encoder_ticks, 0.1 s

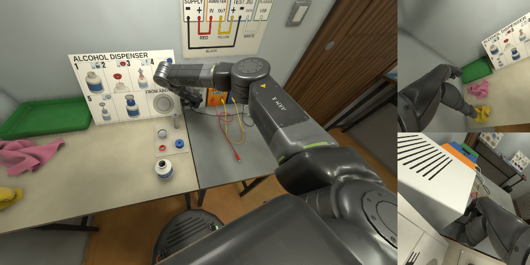R joints 97 17 -106 61 75 -105 148, 594 -220 55, 10 -2 -99, -24 -97 0, 13, tips 18 27 106, 17 66 108, 7 43 74, -10 41 66, -22 39 58. L joints 122 52 -55 77 77 -115 20, 462 385 479, 0 -1 -100, -100 0 0, 96, tips 15 12 123, 21 -106 124, 4 -106 125, -13 -107 122, -28 -104 102. Torso joints 250. Base. Head -24 48. Camera 104 -29 512, 55 -27 -79, -40 -92 3
3146,2240,839,2744,2901,849,3733,13,18,27,106,17,66,108,7,43,74,-10,41,66,-22,39,58,3437,2644,1423,2920,2925,740,2273,96,15,12,123,21,-106,124,4,-106,125,-13,-107,122,-28,-104,102,250,0,0,2048,1778,2594

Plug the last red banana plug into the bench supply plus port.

3220,2332,796,2968,2937,853,3781,16,18,25,106,17,68,108,6,44,74,-10,41,66,-21,39,59,3436,2645,1423,2921,2926,740,2273,96,15,12,123,21,-106,124,4,-106,125,-13,-107,122,-28,-104,102,250,0,0,2048,1779,2594
